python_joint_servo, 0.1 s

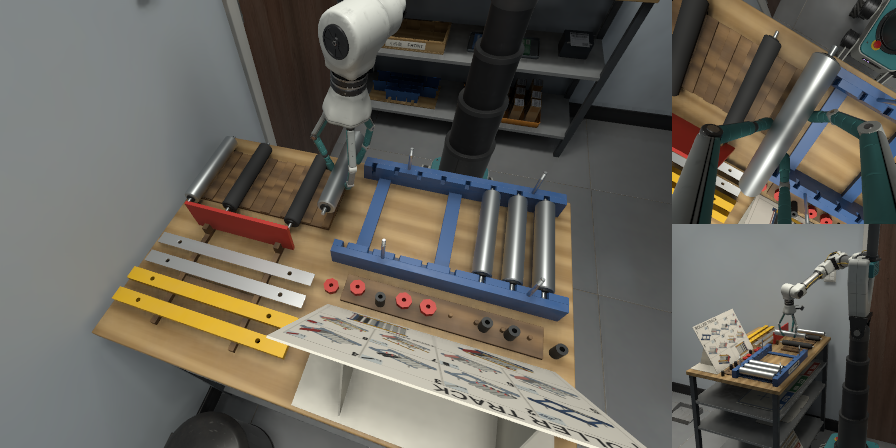R joints 86 52 -116 114 71 -70 -22, 499 -275 132, 0 -10 -99, 1 99 -10, 57, tips 0 -23 202, 36 21 200, -35 21 200. Torso joints 527. Base. Camera 983 -86 683, -52 -24 -82, -32 95 -7
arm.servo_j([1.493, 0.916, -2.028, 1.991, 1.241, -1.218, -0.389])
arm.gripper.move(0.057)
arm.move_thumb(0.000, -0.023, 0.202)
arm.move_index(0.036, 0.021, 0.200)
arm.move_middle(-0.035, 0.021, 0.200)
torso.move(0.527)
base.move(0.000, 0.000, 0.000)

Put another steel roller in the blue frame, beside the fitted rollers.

arm.servo_j([1.488, 0.789, -1.990, 1.993, 1.275, -1.257, -0.283])
arm.gripper.move(0.042)
arm.move_thumb(0.000, 0.000, 0.195)
arm.move_index(0.026, 0.003, 0.197)
arm.move_middle(-0.026, 0.004, 0.197)
